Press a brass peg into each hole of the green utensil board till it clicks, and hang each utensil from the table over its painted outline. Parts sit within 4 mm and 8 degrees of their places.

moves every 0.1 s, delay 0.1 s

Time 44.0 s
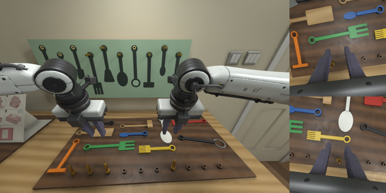C526 R529580319499597526600500501034e602523284 L456580316499597524600501501034e389514268 E499527

R509537472484500500500 L514536471485501499500e511510515
R508536475488500499500 L513535475489501499500e508510512
R505526484493500499500 L508526484494500499500
R502515493 L503515493497500500500
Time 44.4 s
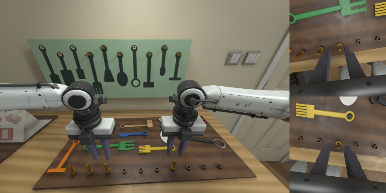C526 R533597305500600501600500501034e605533284 L463597302500600500600500501034e393520275 E499527

R501507498 L501506498
hold
hold
hold
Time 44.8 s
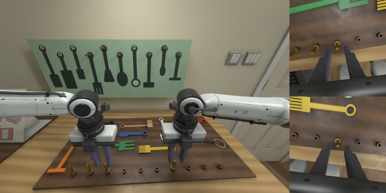C526 R533600304500600500600500501034e605534284 L463600301500600499600500501034e394521276 E499527

hold
hold
R500499499
hold
R500499500
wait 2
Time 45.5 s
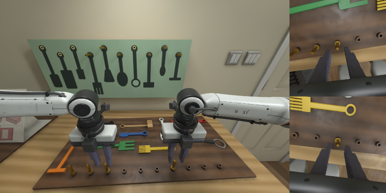C526 R533600304500600500600500501034e605534284 L463600301500600499600500500034e394521276 E499527

R499511502e499502501 L500511502501500500500
R499522503500501501500e499506501 L500523504
R500528502 L500528503
R501527501500500500500 L500527501
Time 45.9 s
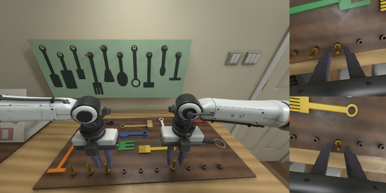C526 R533606305500600500600500500034e605535284 L463606302500600499600500500034e394523277 E499527

R500521500 L500521500
R500514500 L500514500
R500507500 L500507500
hold
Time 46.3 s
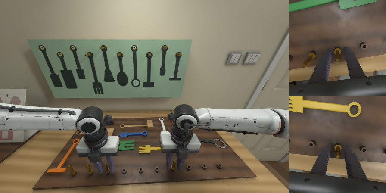C526 R533614305500600499600500501034e605539285 L463614303500600499600500500034e395527279 E499527

R500500500
R500500500500500500466 L500500500501499500466
hold
L500500500500500500500
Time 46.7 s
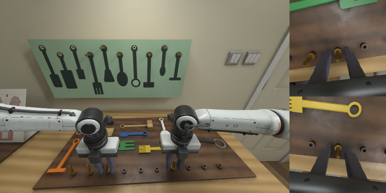C526 R533615305500600500600500501034e605540285 L463615303500600500600500501034e394527279 E499527

hold
hold
hold
R500498500 L500498500
R500490500 L500490500
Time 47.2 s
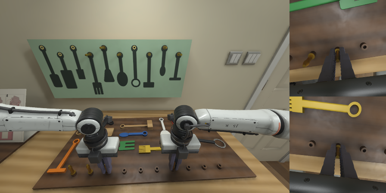C526 R533615305500600500600500501011e605540285 L463615303500600500600500501011e394527279 E499527

R499479501 L499479501e498488495
R497469504502500500500 L496469505502500500500e495484491
R495462510504500500500 L492461510504500500500e493483488
R491458517509500500500 L487457517508500500500e488484483
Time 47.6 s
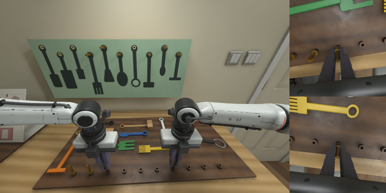C526 R532606306500600501600500501011e604536284 L462606304500600502600500501011e393523277 E499527

R487457523514500500500 L483457523513500500500e485486479
R485458527516500500500 L480458527516500501500e484488478
R484458529518500500500 L478458530518500501500e484491478
R484460530518500500500 L477460531518500501500e484495478
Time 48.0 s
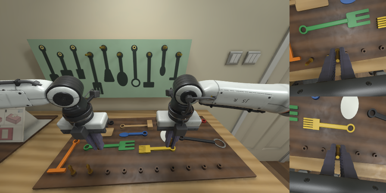C526 R527587316500598519600500501011e600526285 L455587313500598519600500501011e387517268 E499527

R483460530518500501500 L477460531518500500500e485498478
R483461531518500501500 L477460532519500500500e486500479
R483461532519500500500 L477460532519500501500
R482461532519500500500 L476461533518500501500
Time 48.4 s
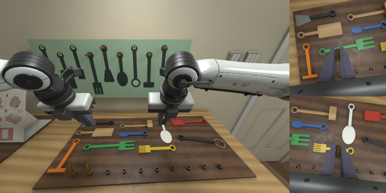C526 R520570329500589545600500501011e594517286 L445569327500589546600499501011e380516258 E499527

R482461532518500501500 L476461533518499500500
R483461532518500501500 L476461533519499500500
R483461532519500500500 L476461533519500501500
R482461532519500500500 L475461533519500501500e493505488
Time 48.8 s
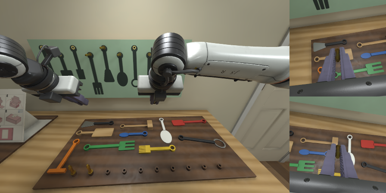C526 R512552343499574568600500500011e586510286 L435552342500573568600500501011e376518252 E499527

R482461532518500500500 L475461533518500500500
R483461532518500500500 L476461533519500500500
R482461532519499501500 L476462533519500500500
R482462533519499501500 L476462533519500500500
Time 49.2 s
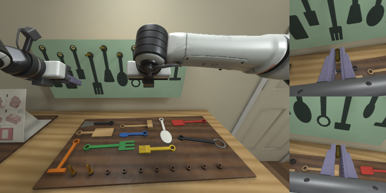C526 R504533360500549587600500500011e576505286 L422532358499548588600500501011e372522248 E499527

R483462533518500500500 L476461533519500500500
R483463533518500500500 L477462533518500500500e500502502
R483463533519500501500 L477463534518500500500e502500505
R483464535518500501500 L478464535518499501500
